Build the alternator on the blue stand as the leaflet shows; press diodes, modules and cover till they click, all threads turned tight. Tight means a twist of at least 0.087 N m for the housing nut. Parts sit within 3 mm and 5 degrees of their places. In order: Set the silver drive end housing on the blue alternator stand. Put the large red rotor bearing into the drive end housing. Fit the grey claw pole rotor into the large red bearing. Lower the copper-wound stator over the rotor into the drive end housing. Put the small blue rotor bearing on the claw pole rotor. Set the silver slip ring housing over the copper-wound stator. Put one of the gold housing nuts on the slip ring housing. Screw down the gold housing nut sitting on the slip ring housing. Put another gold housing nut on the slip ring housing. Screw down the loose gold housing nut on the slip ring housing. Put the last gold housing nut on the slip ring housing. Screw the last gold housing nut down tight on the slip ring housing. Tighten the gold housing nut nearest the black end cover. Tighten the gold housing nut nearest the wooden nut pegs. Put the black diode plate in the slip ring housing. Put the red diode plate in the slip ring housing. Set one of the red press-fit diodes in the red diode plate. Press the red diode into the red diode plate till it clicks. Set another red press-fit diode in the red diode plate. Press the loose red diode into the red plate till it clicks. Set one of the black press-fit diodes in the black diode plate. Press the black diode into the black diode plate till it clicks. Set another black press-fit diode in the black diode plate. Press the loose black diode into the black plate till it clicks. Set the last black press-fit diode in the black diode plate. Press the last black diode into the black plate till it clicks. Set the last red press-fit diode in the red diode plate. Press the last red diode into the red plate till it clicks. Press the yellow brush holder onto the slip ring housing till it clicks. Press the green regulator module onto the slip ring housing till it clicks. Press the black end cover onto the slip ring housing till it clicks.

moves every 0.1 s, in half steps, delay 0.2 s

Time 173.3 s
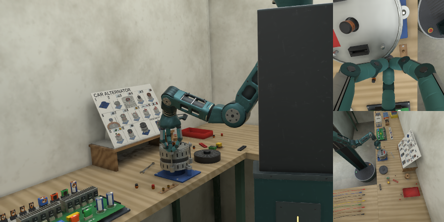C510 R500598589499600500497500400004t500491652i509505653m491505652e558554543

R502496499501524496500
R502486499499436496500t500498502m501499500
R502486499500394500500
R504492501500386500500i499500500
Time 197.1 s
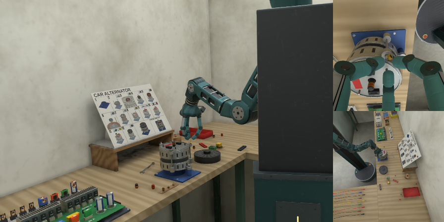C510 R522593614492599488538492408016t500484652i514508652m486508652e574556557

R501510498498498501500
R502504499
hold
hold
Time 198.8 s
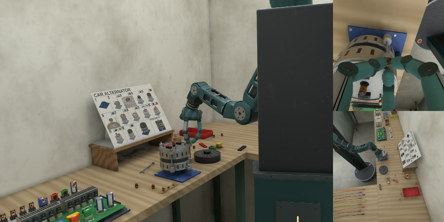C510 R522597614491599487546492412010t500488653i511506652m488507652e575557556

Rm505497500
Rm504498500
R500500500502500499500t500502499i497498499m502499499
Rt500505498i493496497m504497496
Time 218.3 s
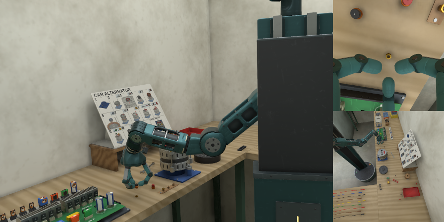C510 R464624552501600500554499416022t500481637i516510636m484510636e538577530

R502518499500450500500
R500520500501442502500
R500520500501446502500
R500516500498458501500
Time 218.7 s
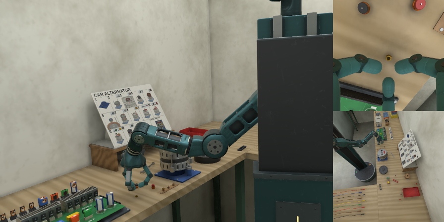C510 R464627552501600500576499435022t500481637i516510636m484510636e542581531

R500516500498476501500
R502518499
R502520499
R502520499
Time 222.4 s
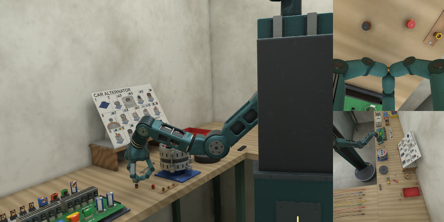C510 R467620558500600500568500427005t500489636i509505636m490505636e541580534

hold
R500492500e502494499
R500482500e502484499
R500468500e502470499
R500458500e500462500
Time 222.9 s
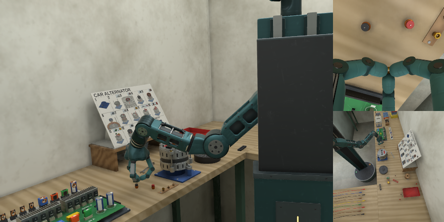C510 R467619558500600500568499427005t500489636i509505636m490505636e541578534

R500450500e500458500
R502452499e500458500
R500456500e502458499
R500460500e502460499
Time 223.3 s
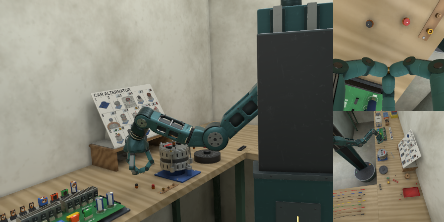C510 R467610558500600500568500427005t500489636i509505636m490505636e541569534

R500460500e500460500
R500460500e502460499
R500460500e502460499
R500460500e502460499
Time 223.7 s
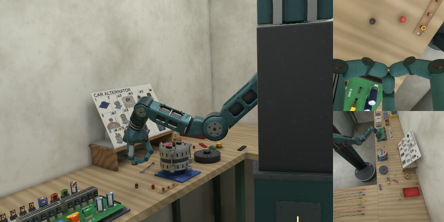C510 R467601558500600500568499427005t500489636i509505636m490505636e541561534

R500462500e502462499
R500462500e502462499
R500462500e502462499
R500462500e502462499
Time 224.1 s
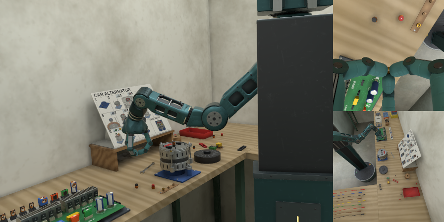C510 R467592558500600500568499427005t500489636i509505636m490505636e541552534

R500464500e502464499
R500472500e504466499
R500486500e504478499
Re504492499
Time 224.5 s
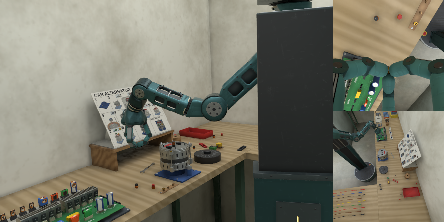C510 R467584558500600500568500427005t500489636i509505636m490505636e541544534

hold
hold
B500500499
B500500494
B500500484
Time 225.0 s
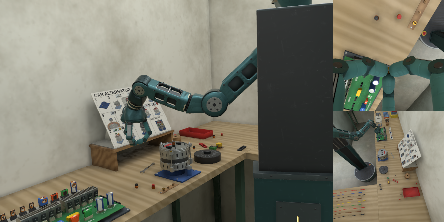C510 R467583558500600500568499427005t500489636i509505636m490505636e541543534

B500500473
R503498503 B500500463
B500500453
B500500445
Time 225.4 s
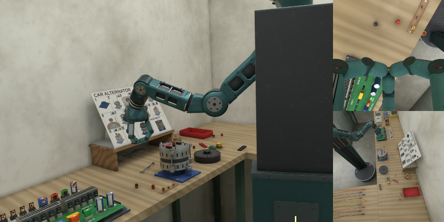C510 R470583565500600500564500423005t500489636i509505636m490505636e544543538

B500500438
B500500432
R502500501 B500500427
Ri497498498m504497497 B500500423
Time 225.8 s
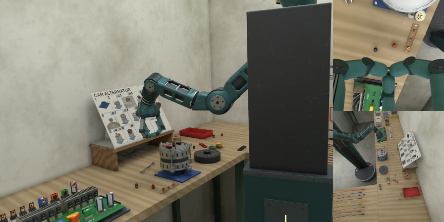C510 R483583587500600500550499413005t500489636i509505636m490505636e551543547

B500500421
B500500420
B500500421
B500500423
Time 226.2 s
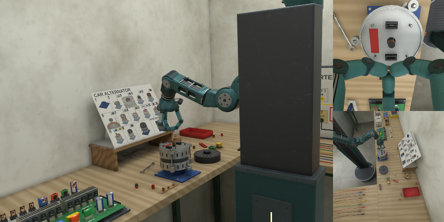C510 R506583611500600499528499404005t500489636i509505636m491505636e563543557

B500500428
B500500433
B500500439
B500500446
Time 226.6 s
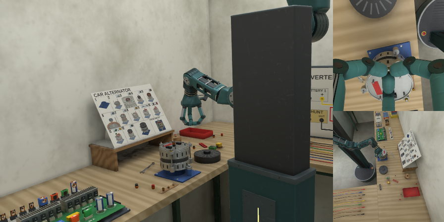C510 R533583629500600499506499400005t500489636i509505636m491505636e575543563

R498500499 B500500455
B500500464
B500500474
B500500485
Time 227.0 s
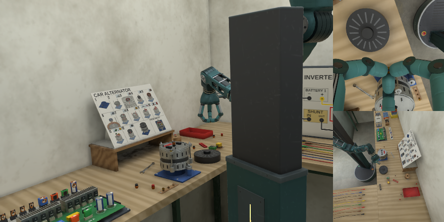C510 R553583637500600499490499400005t500489636i509505636m491505636e584543565

R498498499 B500500497
B498500511
R498500501 B495500527
R496500499 B492500543
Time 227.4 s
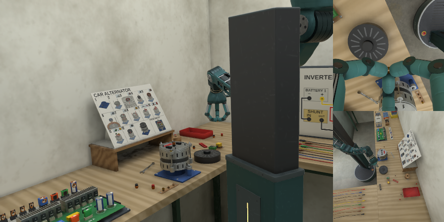C510 R557583638500600499487499401005t500489636i509505636m491505636e585543565

B489499555
B487499564
R495500497502498499500 B487499568
B487499570
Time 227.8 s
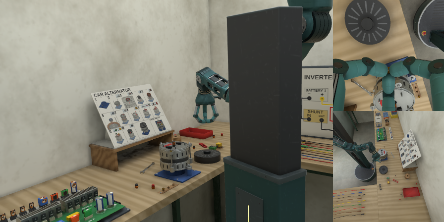C510 R535583630500600499500499400005t500489636i509505636m491505636e571543560

R502500499500500500500 B487499567
B488499560
B490499550
R502498501 B493500537
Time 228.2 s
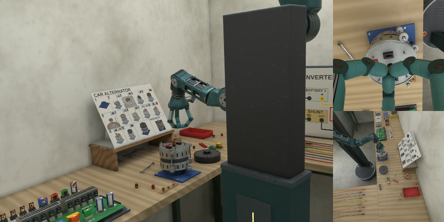C510 R505583611500600500522500402005t500489636i509505636m491505636e555543551

B496500521
R505500503
R507500504
hold
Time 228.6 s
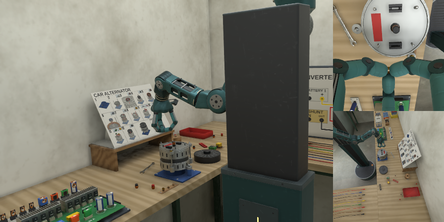C510 R492583601501600500531500405005t500489636i509505636m491505636e550543547

hold
hold
hold
hold
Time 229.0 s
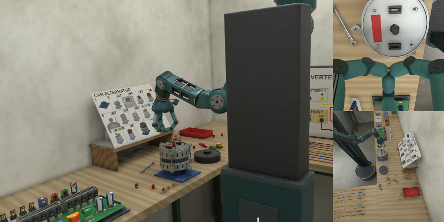C510 R494583602500600500531500405005t500489636i509505636m491505636e550543547

hold
R512502505500514500500
R521506509500530500500
R531512514500546500500
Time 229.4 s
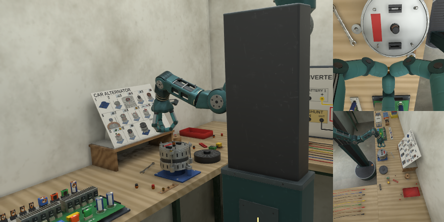C510 R494583601500600500529500404005t500489636i509505636m491505636e550543547

R540514516500558500500
R543514520500564500500
R545514521500566500500
R545514521499566498500
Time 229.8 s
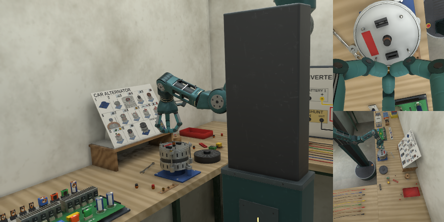C510 R501586605500600500493500400005t500489636i509505636m491505636e551543549

R543514520499564498500
R543514520502564499500
R545514521502566499500
R543514520500564500500
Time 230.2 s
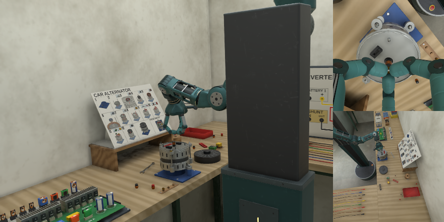C510 R511589609500600500446500416005t500489636i509505636m491505636e551540553

R542514518499560498500
R533510514499548498500
R522506511500532500500
R510502506500516500500
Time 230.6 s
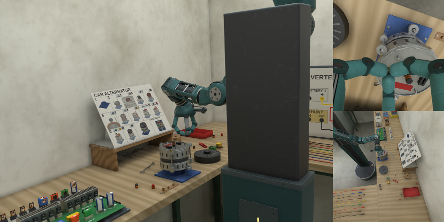C510 R520592613500600500414500449005t500489636i509505636m491505636e552536559

hold
R499500498
hold
R500502500
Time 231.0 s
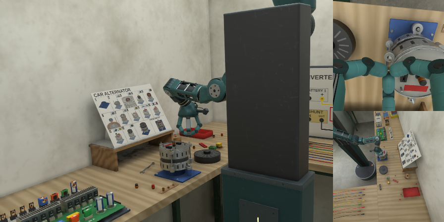C510 R522593614500600500409500459005t500489636i509505636m491505636e552535560

R500512500
R499522498
R497526497
R498522499
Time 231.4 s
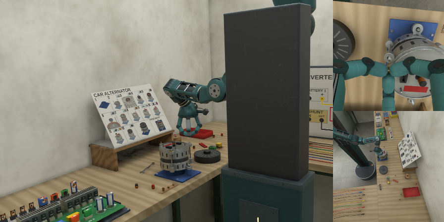C510 R522595614500600500409500458005t500489636i509505636m491505636e552535560

R500512500
R500504500
hold
hold
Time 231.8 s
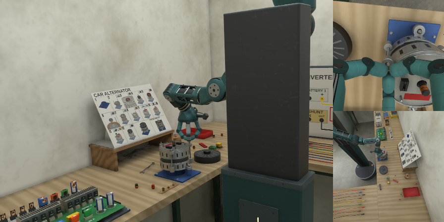C510 R521598614500600500409500458005t500489636i509505636m491505636e552534560

R500502500
R501506502
R501508502
R501508502
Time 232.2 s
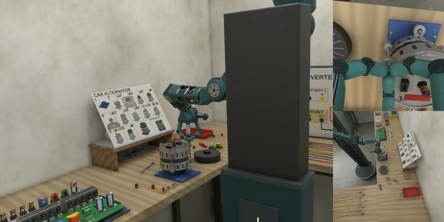C510 R521599614500600500409500458005t500489636i509505636m491505636e551534560

R500506500
R499502498
hold
hold
